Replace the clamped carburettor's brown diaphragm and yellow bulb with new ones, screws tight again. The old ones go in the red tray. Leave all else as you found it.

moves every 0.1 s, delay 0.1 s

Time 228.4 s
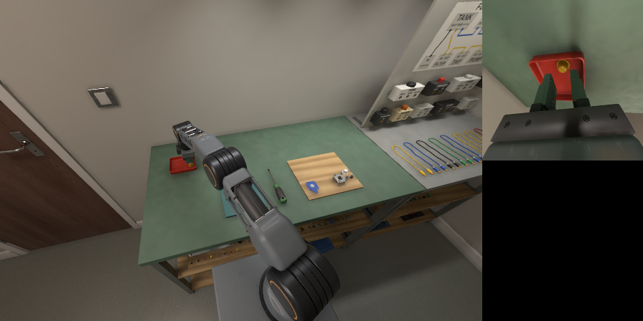C547 R437664408490598514523516404026e488595333 E485547

hold
hold
R508498494500494499530
R518495487500488498500
R530491478501480496500
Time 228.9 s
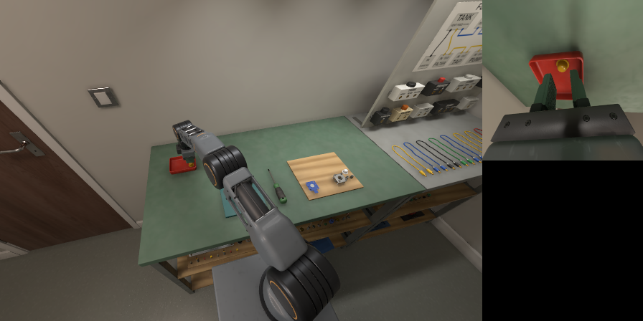C548 R438663407490599513526516405026e488592332 E485547

R539490471500474495500
R545489466499470495500
R548488464499467494500
R549487463499466494500
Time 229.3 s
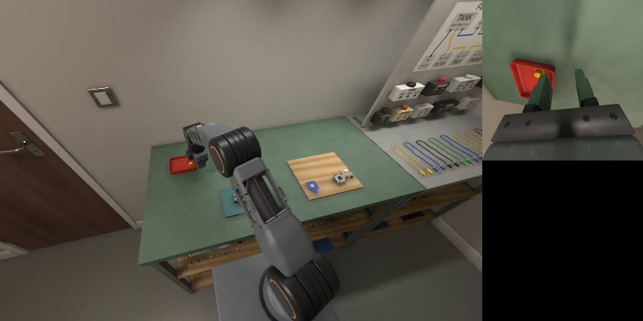C547 R453659395492599511559514420045e496571326 E485547

R550488463499466495500
R550488463498466495500
R550488463497465495500
R550488463497465495500
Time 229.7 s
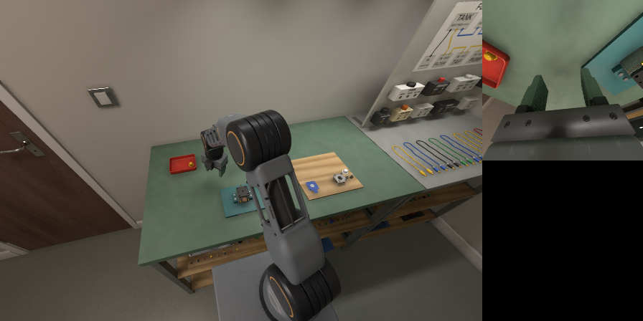C547 R474654379495600507591508459056e507555315 E485547

R549488464497466496500
R546491466497469497500
R540496471497473497500
R525507482498483498500
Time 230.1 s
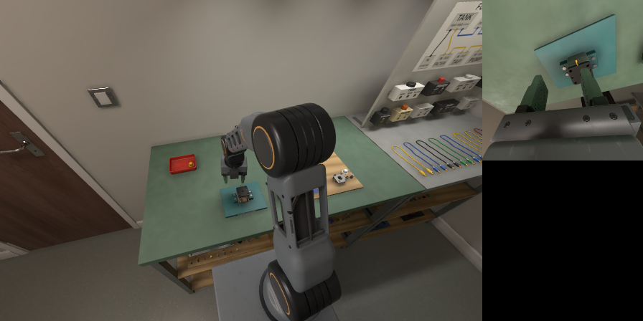C547 R494650363498600502600502508056e518545302 E485547

R509515494499493499500
R501513500
hold
hold
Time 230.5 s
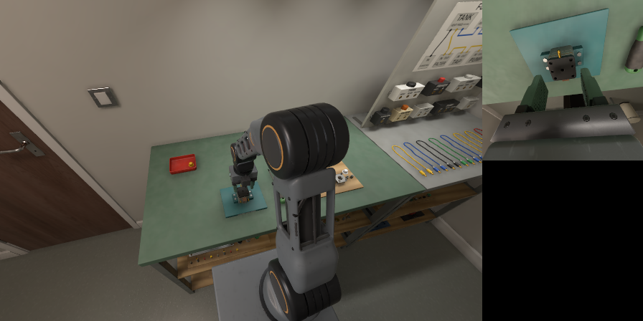C548 R501654358500600500597500524056e520544301 E485547

hold
hold
hold
R500507500
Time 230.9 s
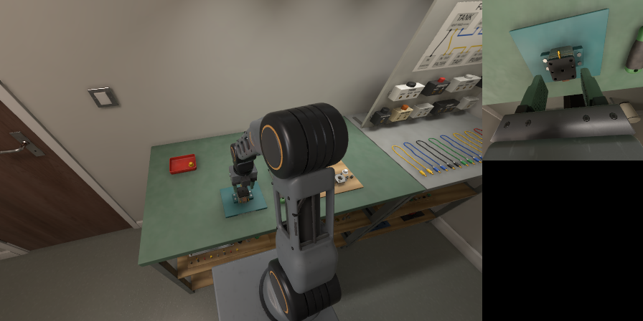C547 R501654358500600500597500523056e520544302 E485547

R500514500
R500517500
R500516500
R500515500
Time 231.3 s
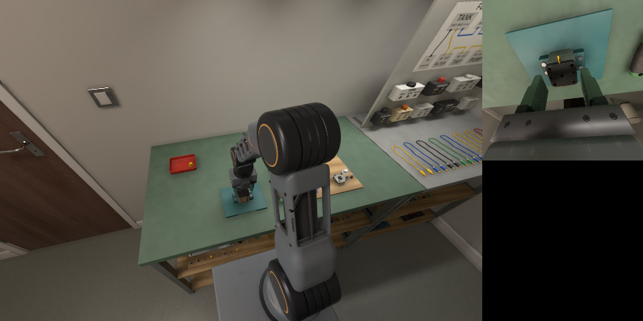C547 R501659358500600500597500523056e519546305 E485547

R500513500
R501507500
hold
R500500500
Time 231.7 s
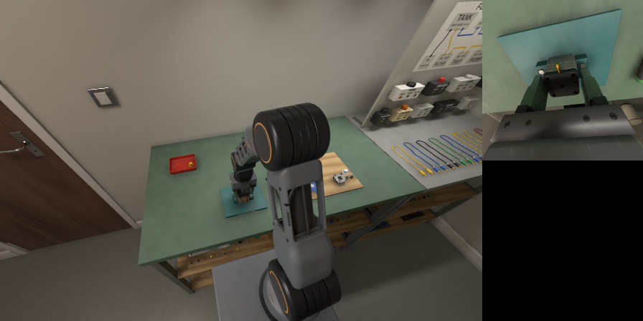C547 R501664358500600500597500523056e517548308 E485547

hold
R500500500500500500492
hold
hold
hold
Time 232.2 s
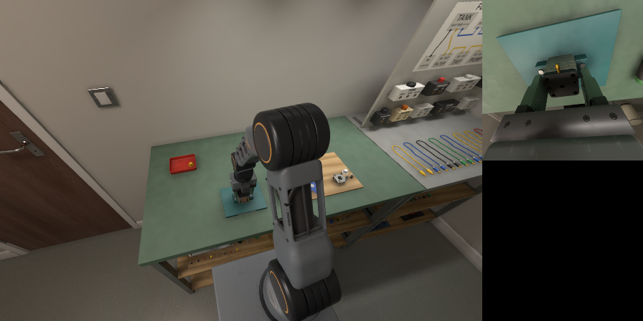C547 R501664358500600500597500523053e517548308 E485547

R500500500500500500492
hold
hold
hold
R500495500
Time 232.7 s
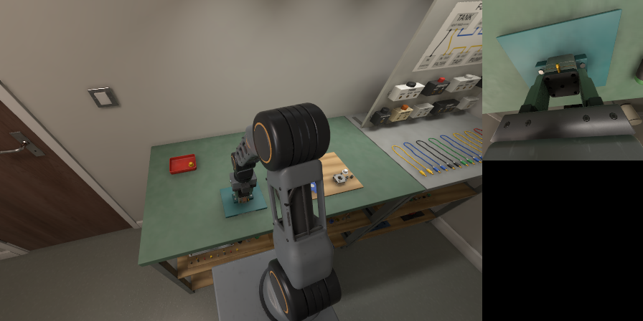C547 R501664358500600500597500523048e517548308 E485547

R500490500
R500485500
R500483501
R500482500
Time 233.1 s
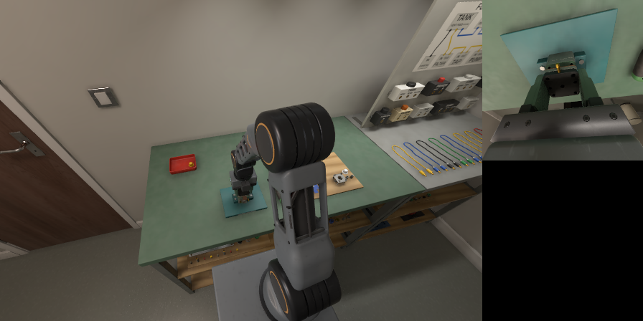C547 R501660358500600500597500523048e518546306 E485547

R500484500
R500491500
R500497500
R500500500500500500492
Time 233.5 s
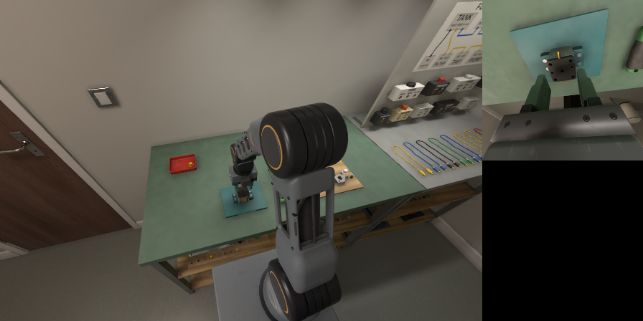C547 R501654358500600500597500523041e520544302 E485547

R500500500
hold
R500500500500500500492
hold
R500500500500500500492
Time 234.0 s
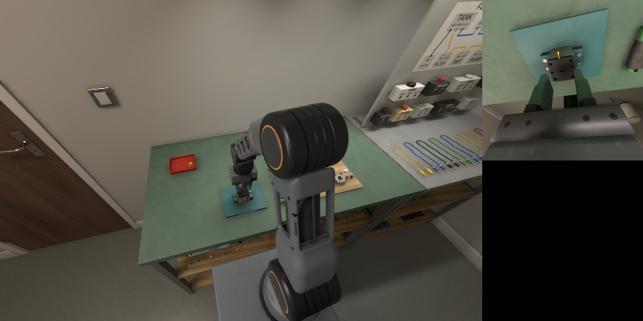C547 R501654358500600500597500523033e520544302 E485547

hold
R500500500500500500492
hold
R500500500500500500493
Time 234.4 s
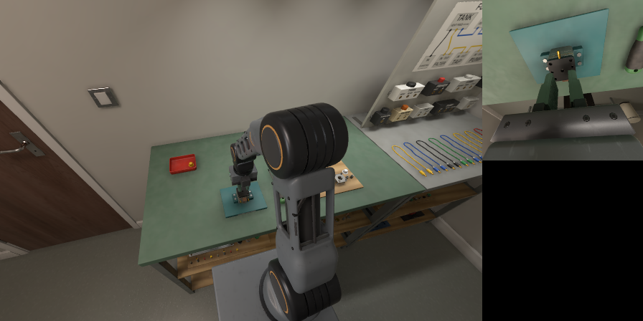C547 R501654358500600500597500523017e520544302 E485547

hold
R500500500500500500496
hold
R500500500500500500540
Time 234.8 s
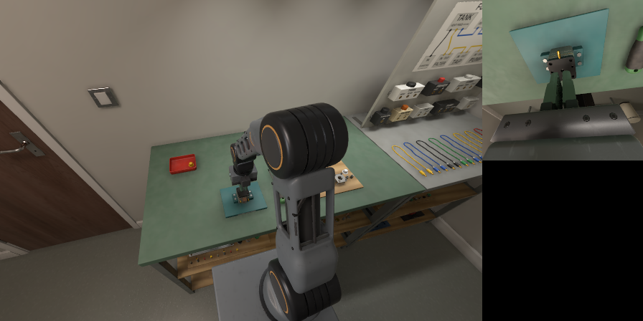C547 R501654358500600500597500523002e520544302 E485547

R500500500500500500540
R500500500500500500540
R500500500500500500540
R500500500500500500540
R500500500500500500540
R500500500500500500540
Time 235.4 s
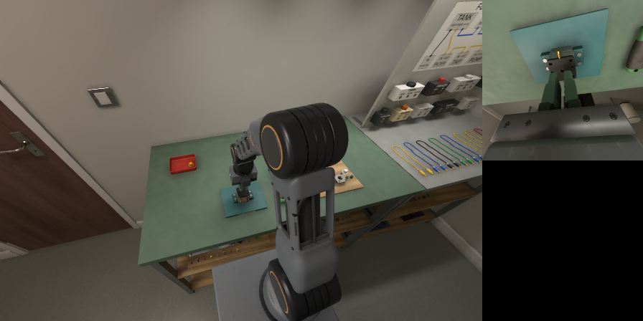C547 R501654358500600500597500523014e520544302 E485547

R500500500500500500533
hold
hold
hold
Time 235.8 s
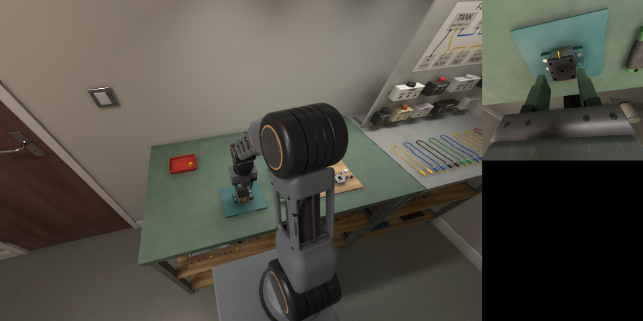C547 R501654358500600500597500523050e520544302 E485547

hold
hold
R500505500
R501512500
R501516500
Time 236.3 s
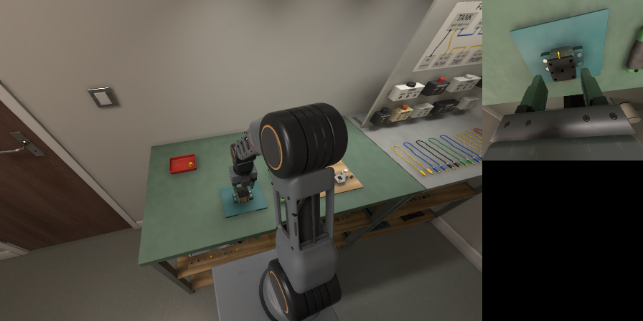C547 R501655358500600500597500523056e519544302 E485547

R500516500
R500515500
R500513500
R500509500
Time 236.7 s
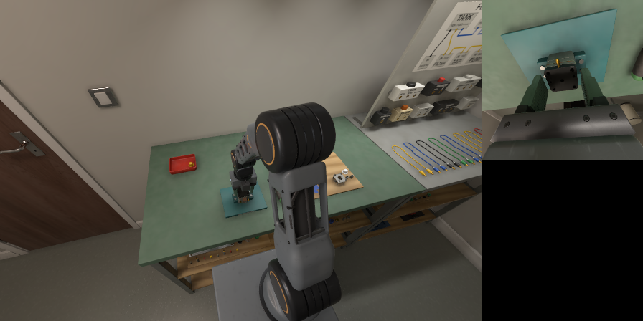C547 R501662358500600500597500523056e518547307 E485547

hold
hold
hold
R500500500500500500492
hold
